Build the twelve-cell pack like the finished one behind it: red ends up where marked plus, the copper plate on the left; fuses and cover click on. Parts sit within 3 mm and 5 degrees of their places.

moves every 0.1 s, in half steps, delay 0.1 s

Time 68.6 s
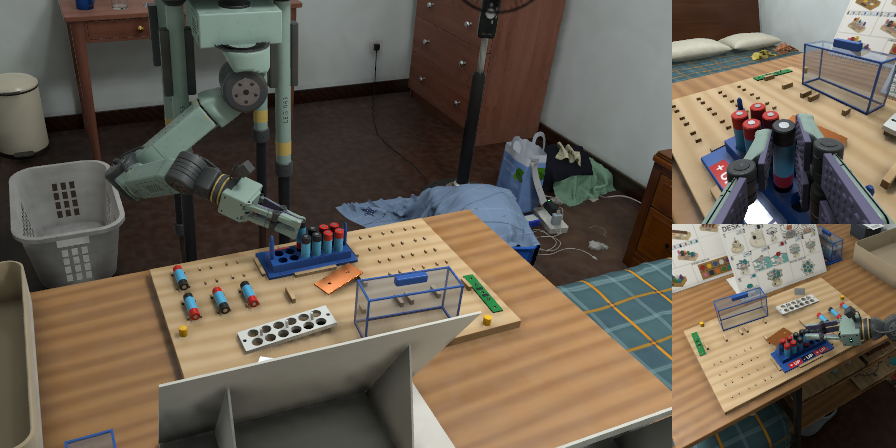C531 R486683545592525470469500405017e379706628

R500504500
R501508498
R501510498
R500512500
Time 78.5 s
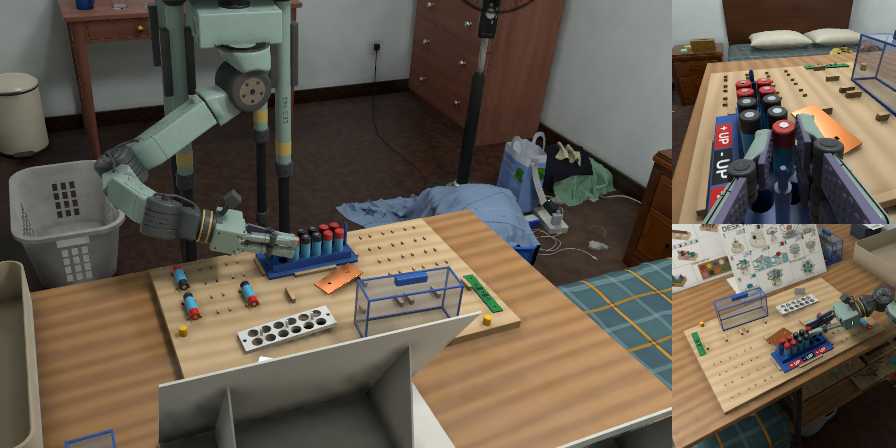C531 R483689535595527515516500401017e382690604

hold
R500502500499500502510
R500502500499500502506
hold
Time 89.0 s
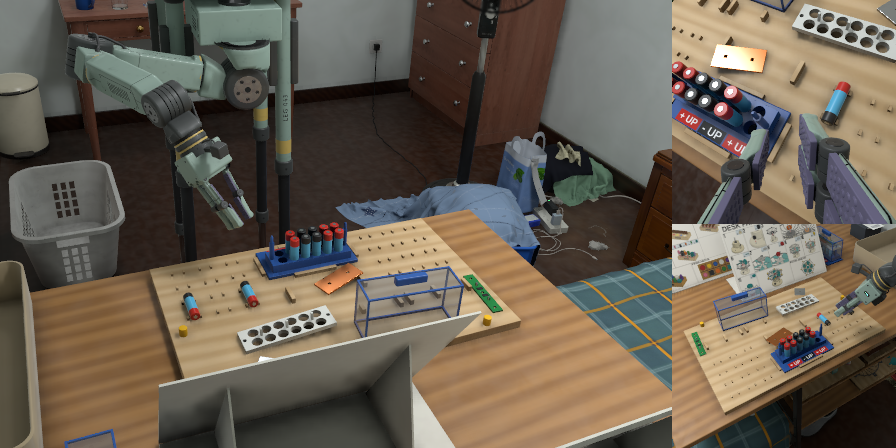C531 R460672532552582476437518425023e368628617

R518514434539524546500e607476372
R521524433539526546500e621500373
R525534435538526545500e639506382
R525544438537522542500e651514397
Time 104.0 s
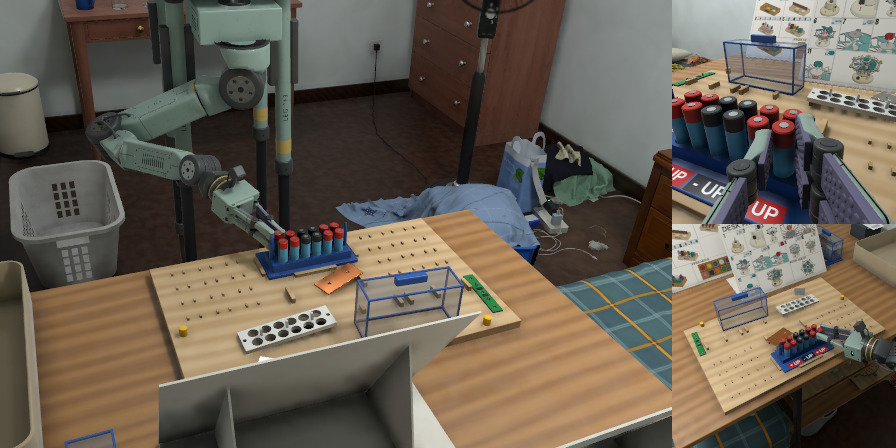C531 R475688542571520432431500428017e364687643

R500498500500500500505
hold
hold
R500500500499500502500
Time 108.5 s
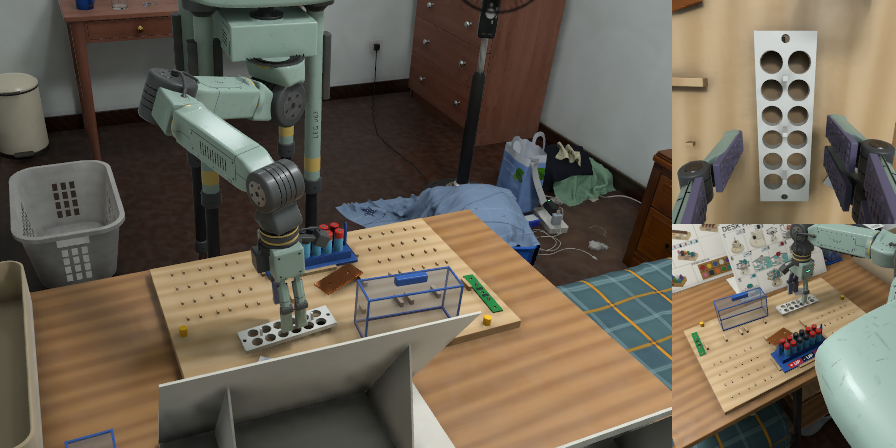C531 R487690486507600503543500410064e426623554

hold
hold
R501514498
R499530497
R499534497
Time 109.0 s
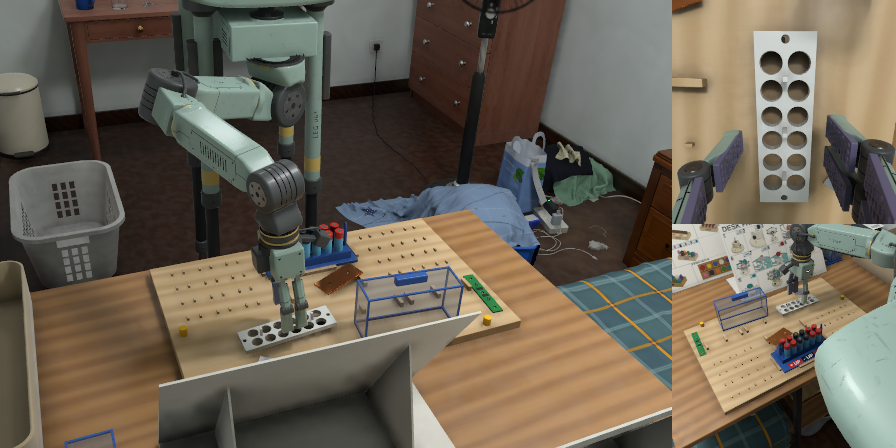C531 R487691486507600503543500410064e426624554

R500528500
R502522501
R502518501
R502512501
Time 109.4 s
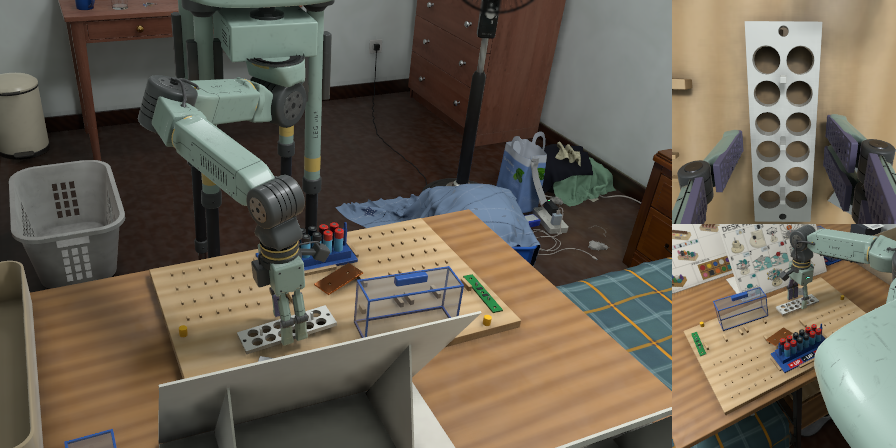C531 R487697485507600503543500410064e425627553

R502504501500500500479
hold
hold
hold
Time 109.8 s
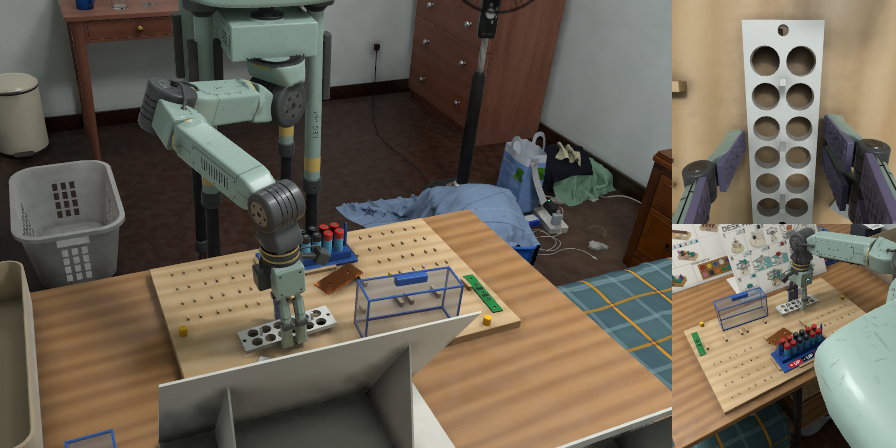C531 R487698486507600503543500410057e425628553

hold
hold
hold
hold
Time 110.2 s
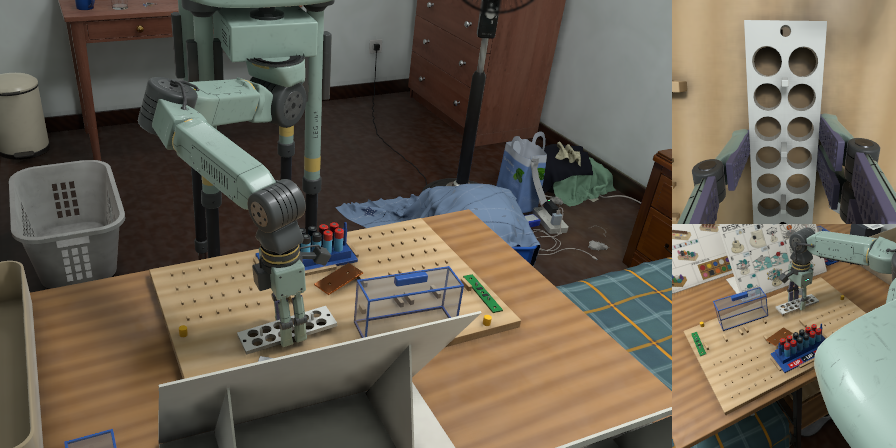C531 R487698486507600503543500410051e425628553

R500498500
R498490499
R498478503
R501458524
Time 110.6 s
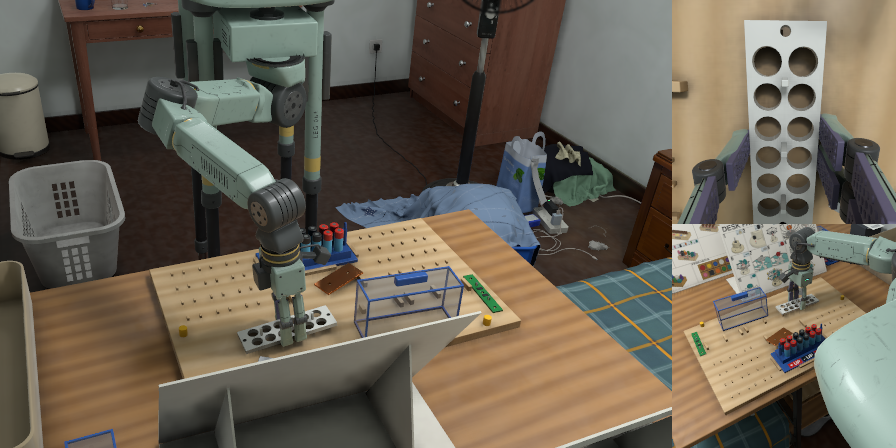C531 R487698485507600503543500410051e425627553

R506440551499500502500
R510436577500502504500e467470533
R513444598500502504500e456498531
R514454608500502504500e452504534
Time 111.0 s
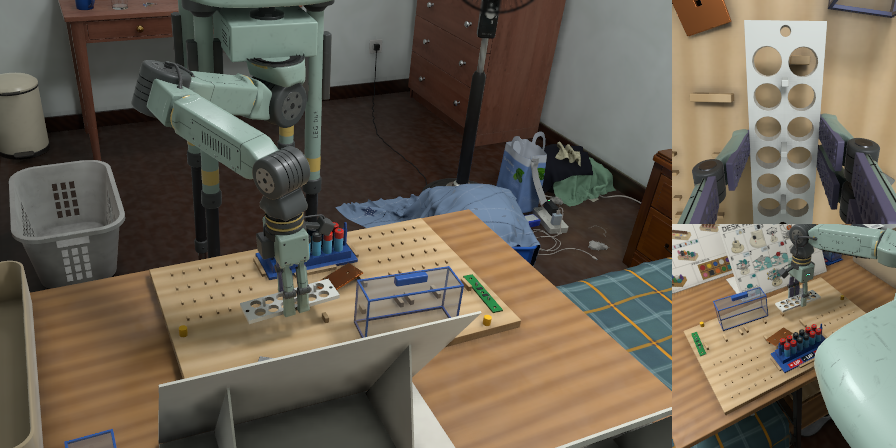C531 R488686496506600502542499409051e421621558

R512460612e460508529
R512466615502500504500e468500527
R514474616501500506500
R515484607500502504500
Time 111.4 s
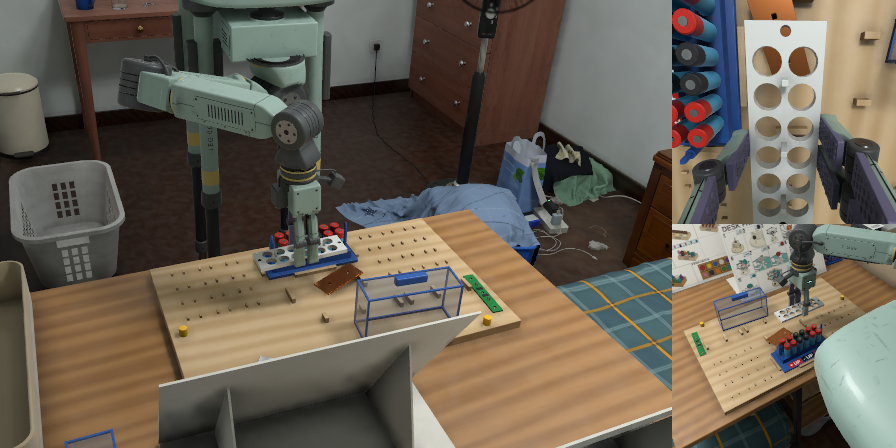C531 R491677520503600500541499409051e411621565

R513496598501502503500e481498519
R508512574e486530500
R505524544502500501500e491532492
R504518519
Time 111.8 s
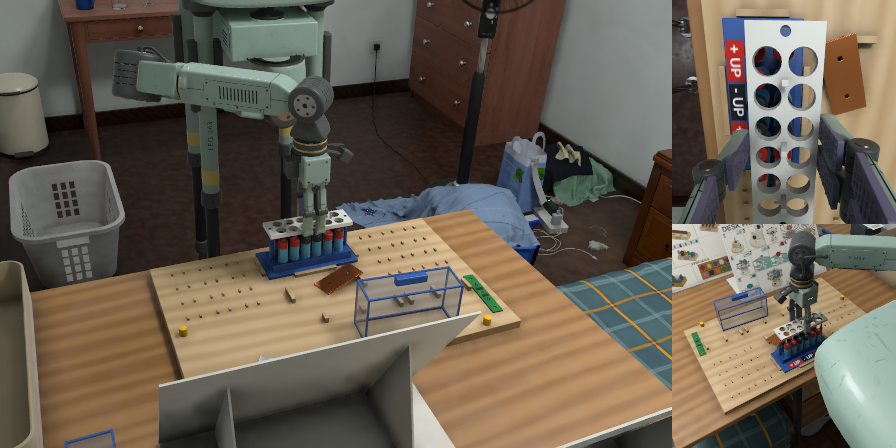C531 R493676540500600499541499409051e408621569

hold
hold
R500500500
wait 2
R501500498
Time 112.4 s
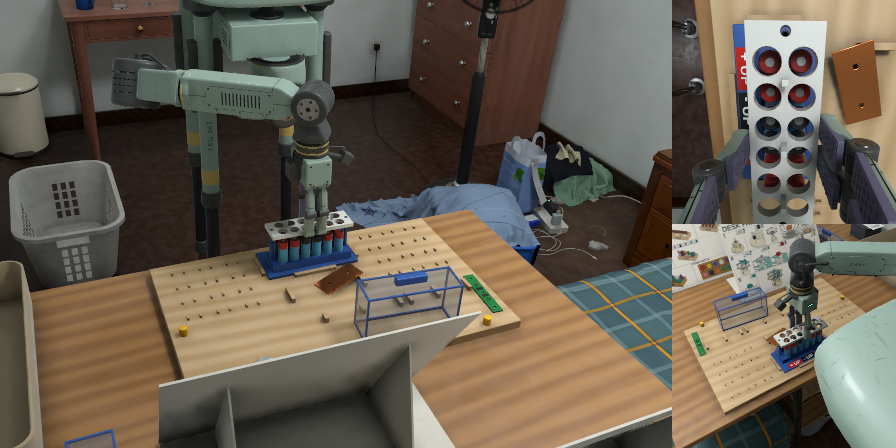C531 R494679543500600500541500409051e407622569

R501502498
R501504498
R500508500
R500510500
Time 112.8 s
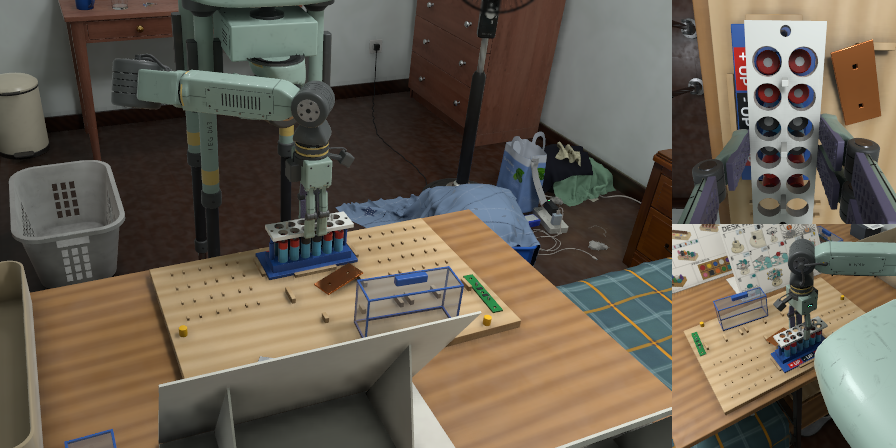C531 R494679542500600500541500409051e407623568

R500510500
R500512500
R500512500500500500500
R500512500
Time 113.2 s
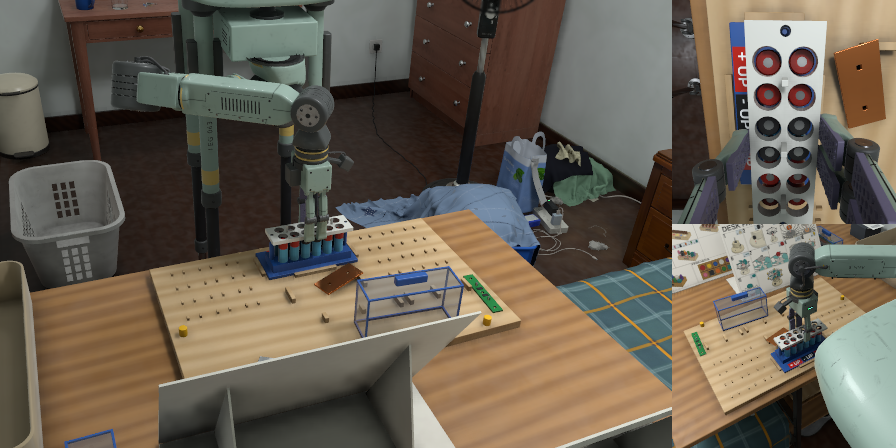C531 R494681542500600500541500409051e407624568

R500510500
R500510500
hold
hold
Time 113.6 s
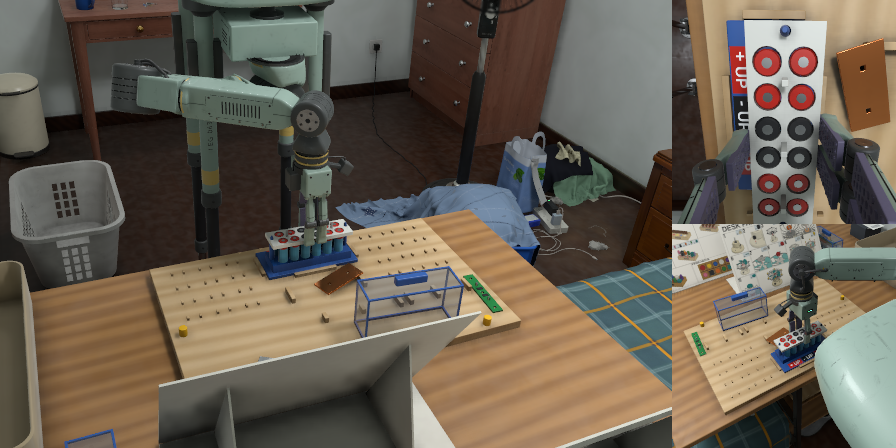C531 R494684542500600500541500409051e407625568

R500500500500500500510
R500500500500500500509
hold
hold
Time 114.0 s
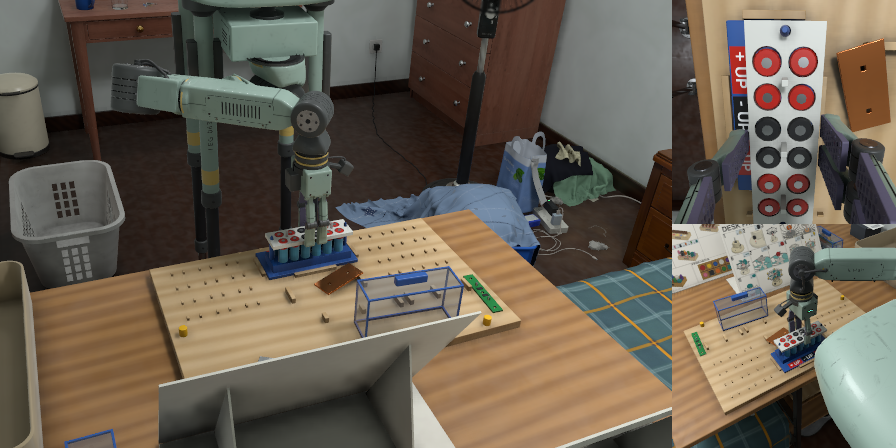C531 R494684542500600500541500409059e407625568

hold
R499478497
R502448494501496498500
R511430476500488496500
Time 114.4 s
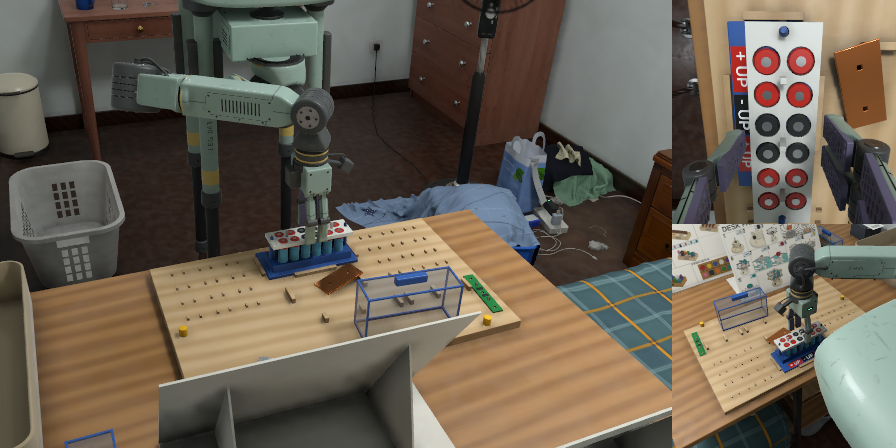C531 R494681542500600500541500409060e407624568

R521430449502478489496
R529478433503472488500
R534542427503470488500
R535582437500474488500
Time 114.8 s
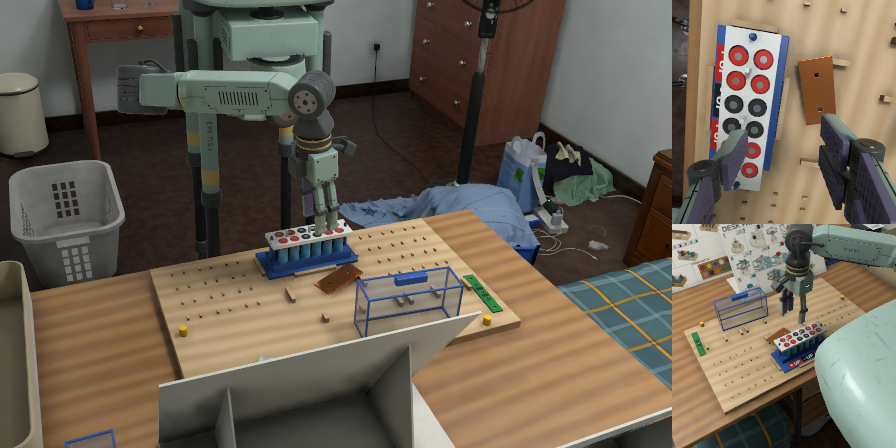C531 R499672531508600502556498417056e411624564

R528596456499480490500
R518582476500488493500
R512566489499494497500
R507538497498498499500
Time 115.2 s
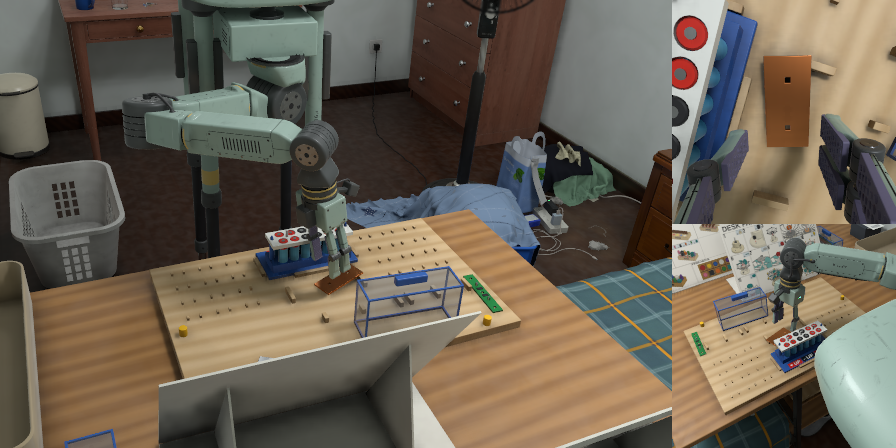C531 R504690523513599505566495425056e414638558

R503518502
R500504500
hold
hold
R500504500
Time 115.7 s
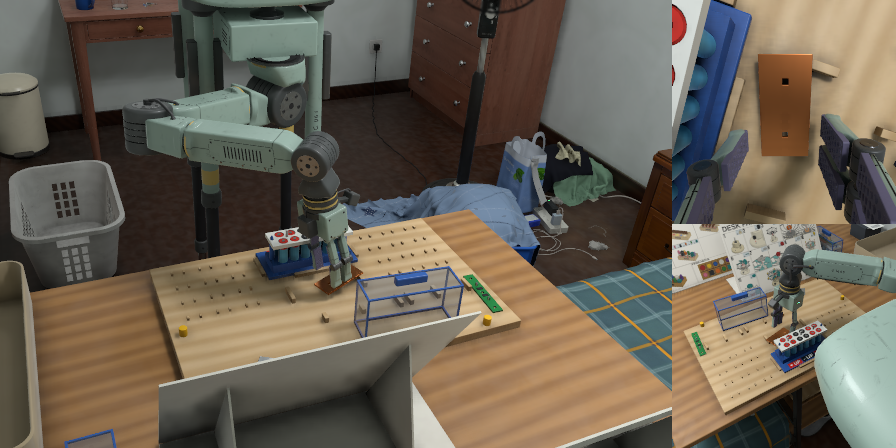C531 R505693522514599504566494425056e414640557

R501508498502500501500
R501514498
R503520499
R503520499
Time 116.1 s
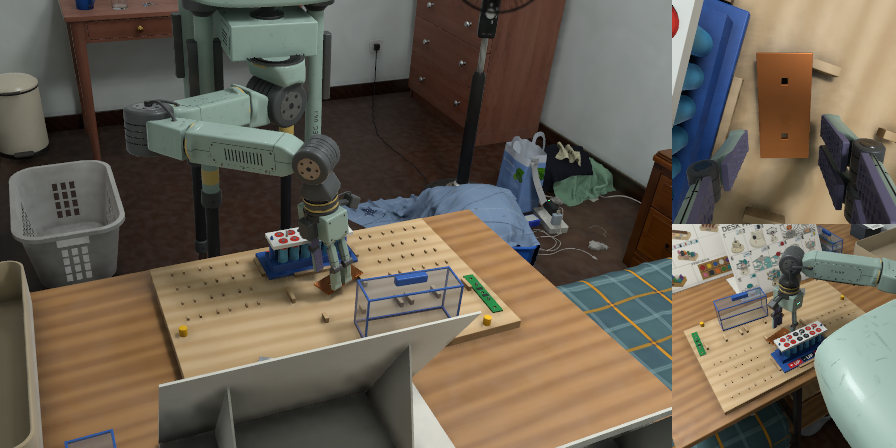C531 R505695522513599505566495425056e415641557

R503518502
R502514501
R500506500500500500479
R500500500
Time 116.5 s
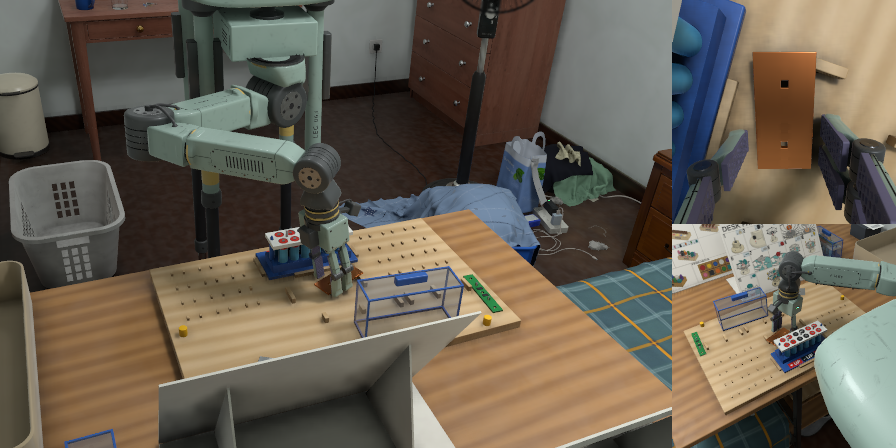C531 R505699522513599505566495425056e415643556

hold
hold
hold
hold
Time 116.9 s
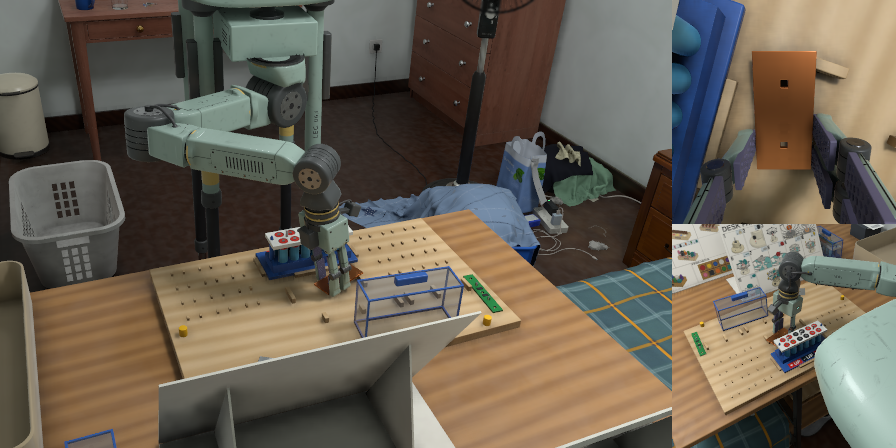C531 R505699522513599505566495425044e415643556

hold
R498492499
R498482499
R496452502499502502500
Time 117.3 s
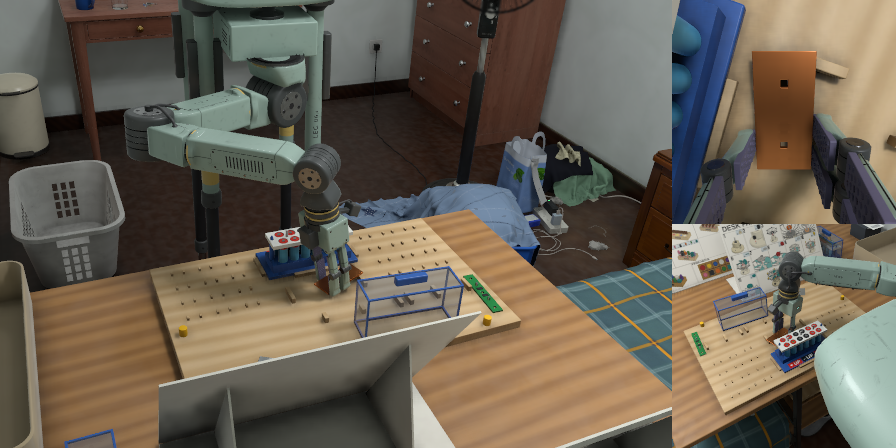C531 R505699522513599505566495425043e415643556

R495416508499504502500
R487392525500512504500
R475390546499522509500
R466420568499530513500
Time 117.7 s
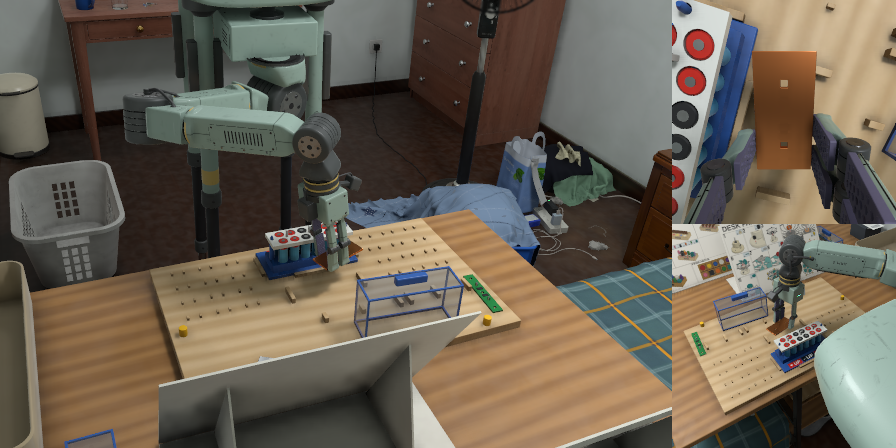C531 R504682525512599504563495422043e414633558

R458464585499534516500
R465506570500530514500
R477534544501520510500
R490534520
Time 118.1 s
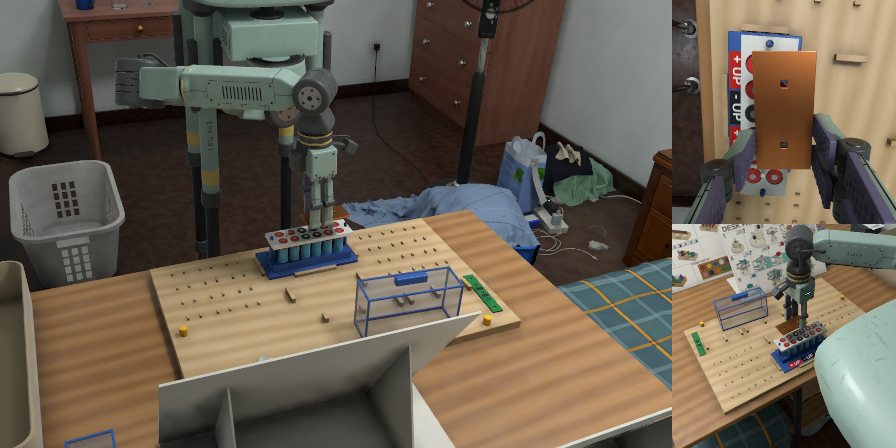C531 R496673540502600500544499410043e409621567

R496518507500504500500
hold
R500500500500500500500
hold
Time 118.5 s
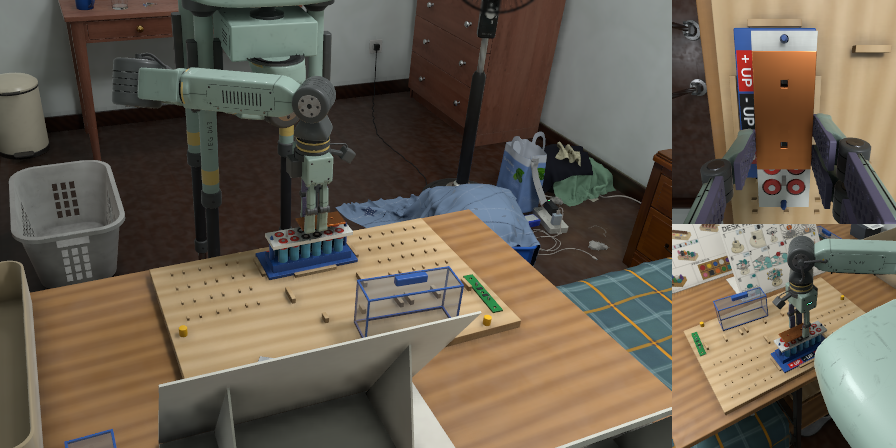C531 R494677543500600500540500408043e408622568

hold
R500502500
R500508500500502500500
R500510500
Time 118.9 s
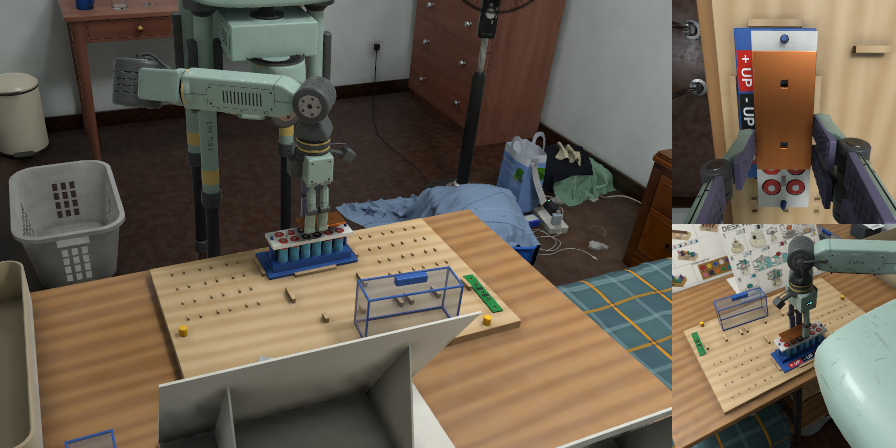C531 R495677543500600500540500409043e408622568

R500510500
R500510500
R500512500
R502512501
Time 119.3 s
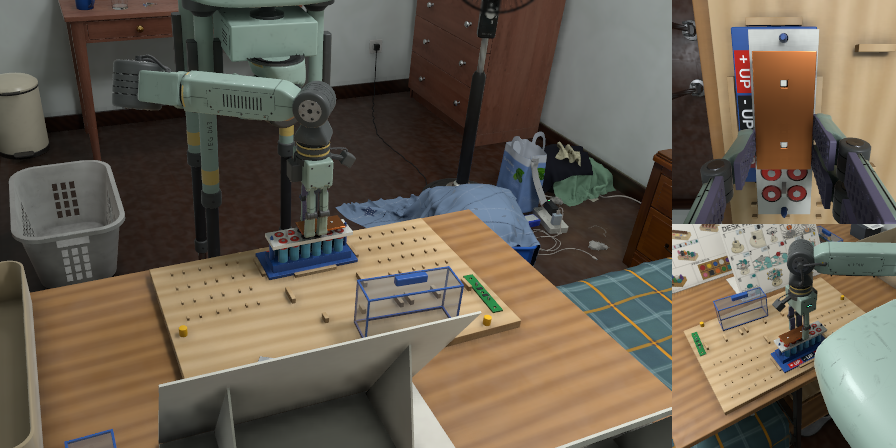C531 R495680543500600500540500408043e408623568

R502512501
R500508500
hold
hold
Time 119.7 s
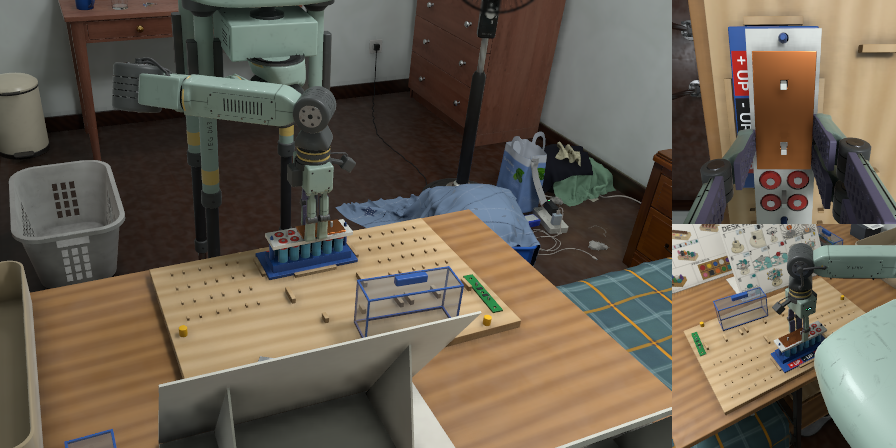C531 R495682543500600500540500408043e408624567

R500500500500500500510
R500502500500500500508
hold
R500500500
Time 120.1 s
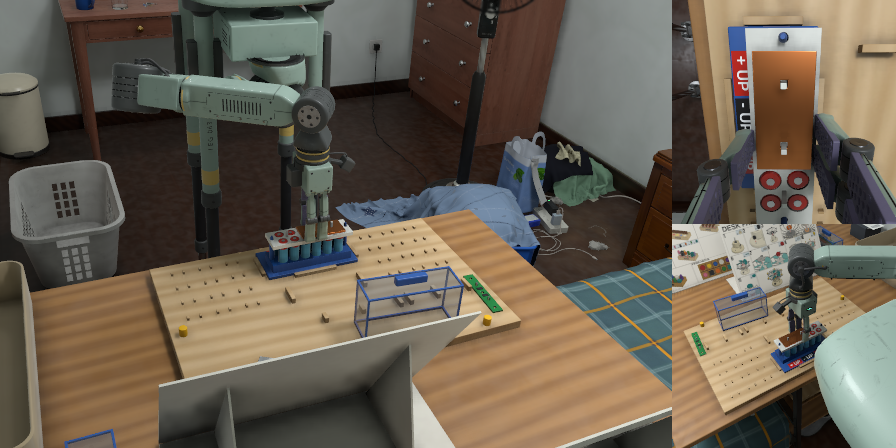C531 R495682543501600500540500408050e407624568

hold
R499484490500502500500
R494462475500506500500
R490458444500514500500
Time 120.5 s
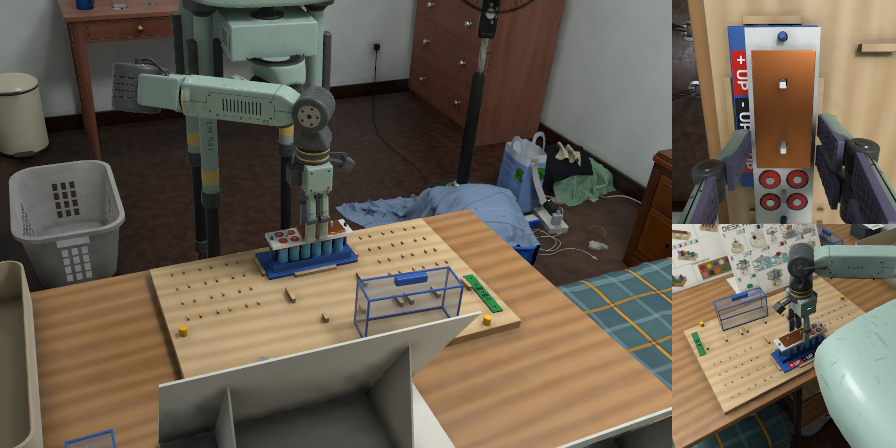C531 R495681542500600500539500408052e408624568

R485470412502520501504
R481486388500522500500
R481500381499522502500
R479510380499524502500
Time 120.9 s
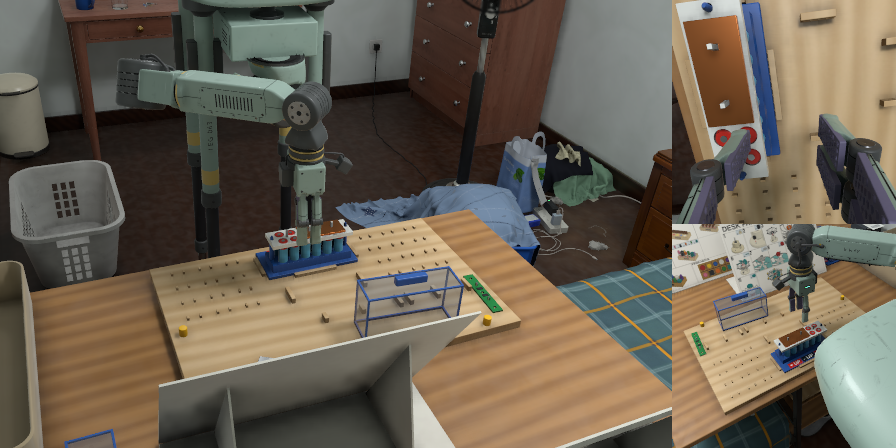C531 R492674525501600501527501404056e411622565

R481518381497522501500
R480524383497520501500
R481528384497522501500
R481536384497522501500
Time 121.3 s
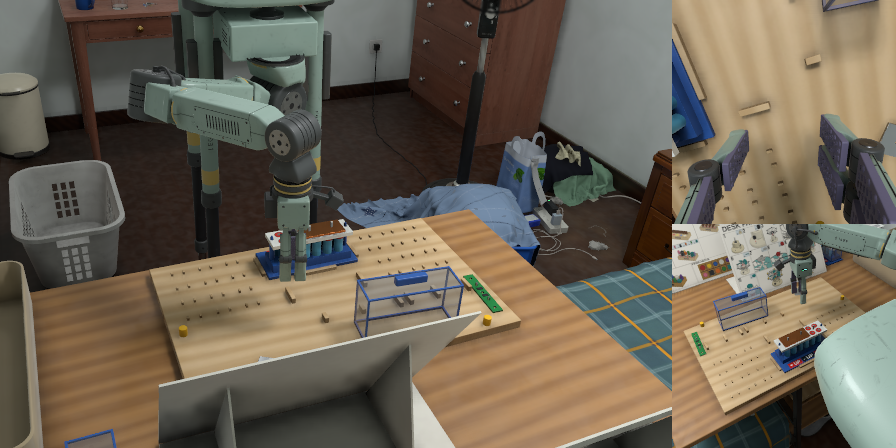C531 R487677499500600501511501401056e419625557

R480540386497520501500
R480544393497520501500
R485548405497520501500
R490548427497516501500
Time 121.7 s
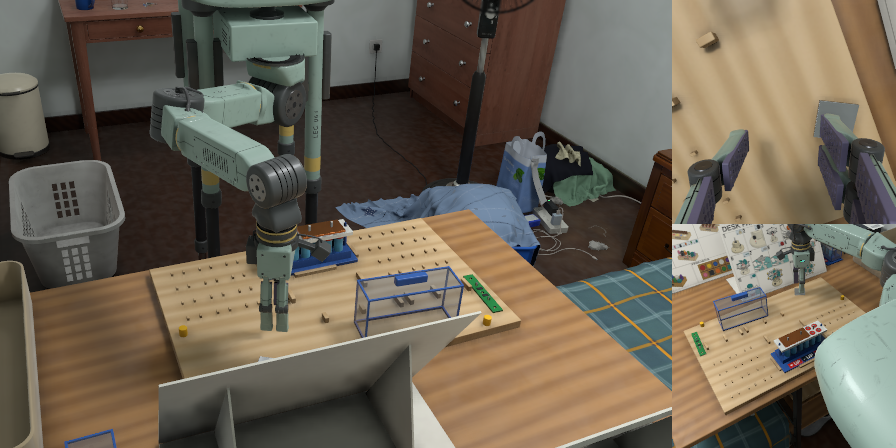C531 R483685475500600502495502400056e432631548

R493544451497510501500
R496532476
R498514492497502501500
R501502498
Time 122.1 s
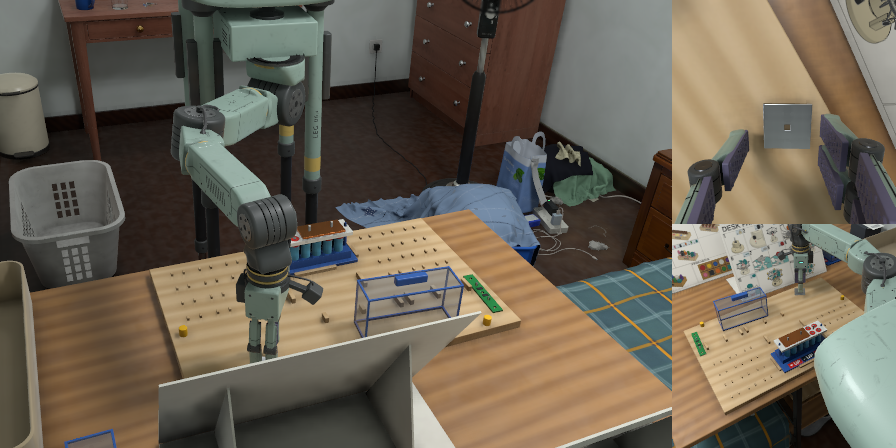C531 R481694464500600501487501401056e441637544

hold
hold
R500510500
R499526497
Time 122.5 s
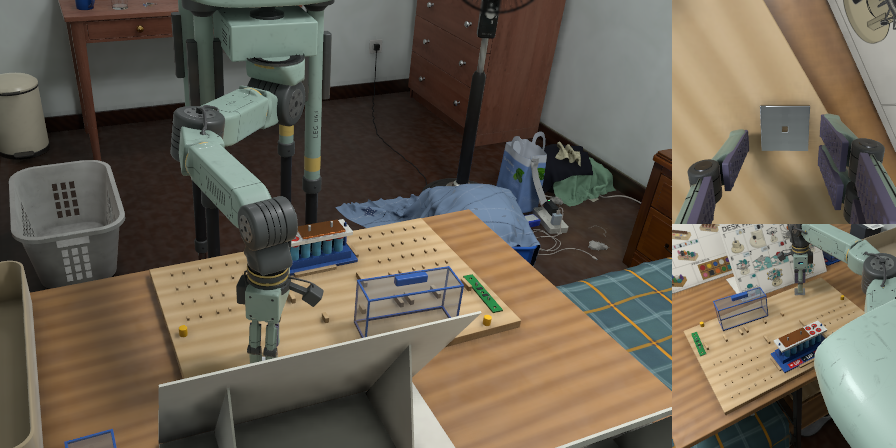C531 R482694463500600500486501401056e441637544

R499532497
R501526498
R502514501
R500506500498500499480
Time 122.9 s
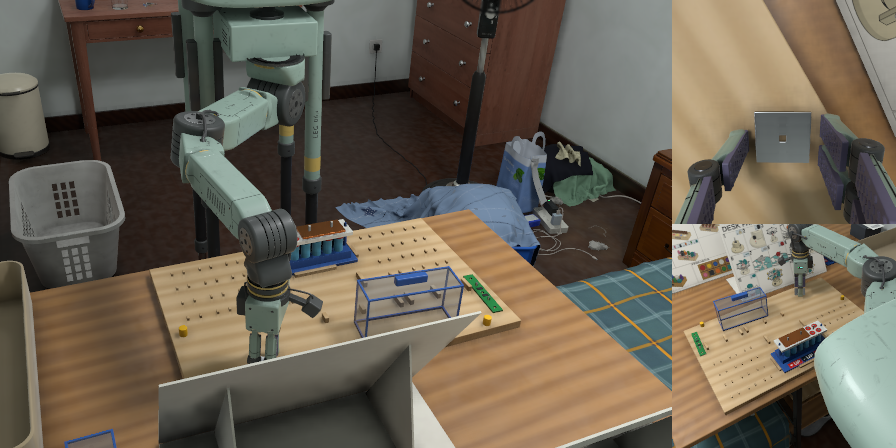C531 R481700463500600501486501401056e440640543

hold
hold
R500504500
hold
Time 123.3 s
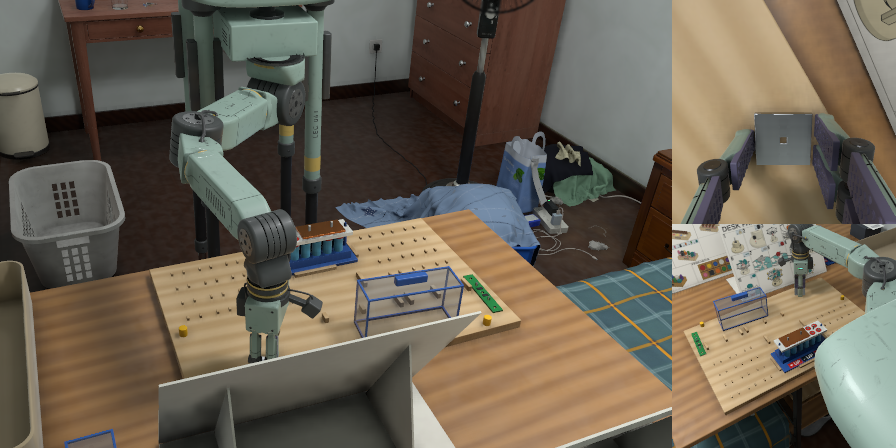C531 R481700463500600500486500401044e440640544

hold
hold
R500498500
R500488500
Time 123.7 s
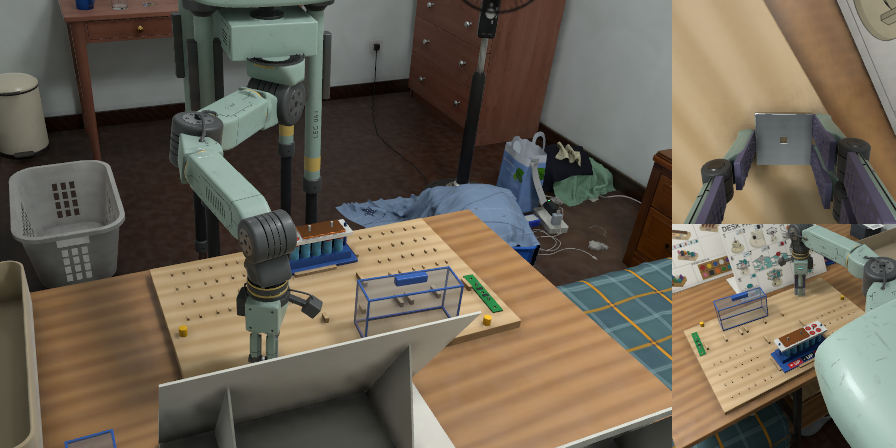C531 R481700463500600500486500401043e440640544

R501466517500494500500
R502444546500486500500
R499436575500482500500
R500442597502478501500
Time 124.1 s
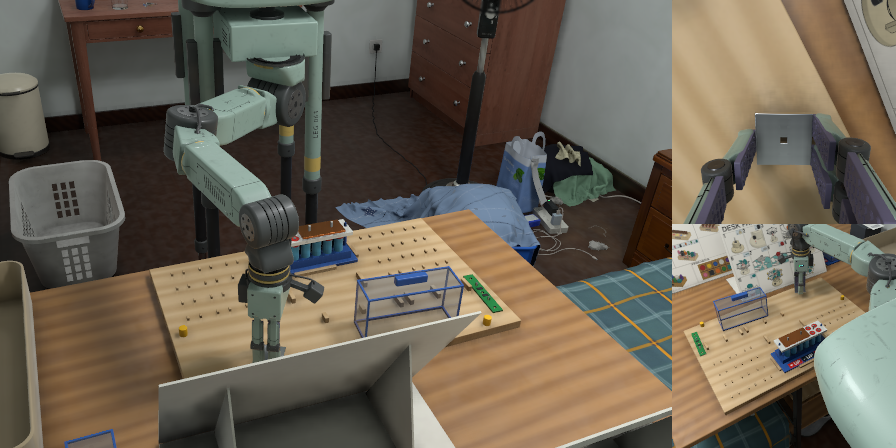C531 R482695466500600500489500401043e435636546

R502450613503476499500
R503456615503476499500
R503460618503476499500
R502466620504476500500
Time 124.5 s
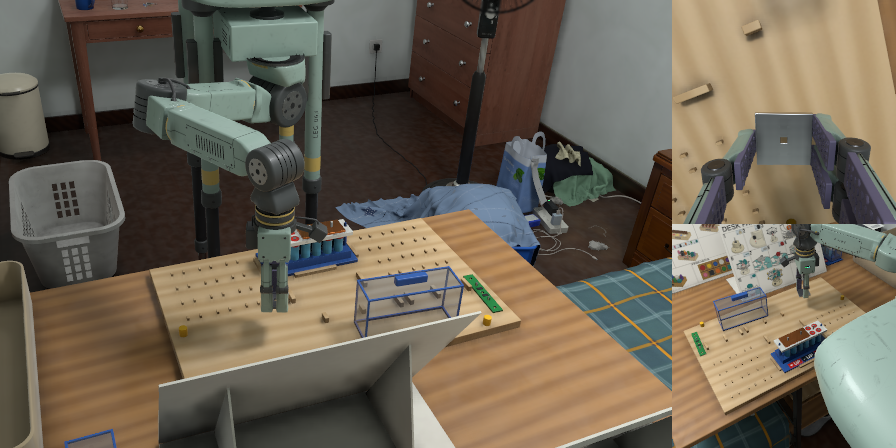C531 R482682490500600498508498400043e419628556

R501470621504476500500
R503474623503476499500
R503482618503478499500
R503492611503478499500
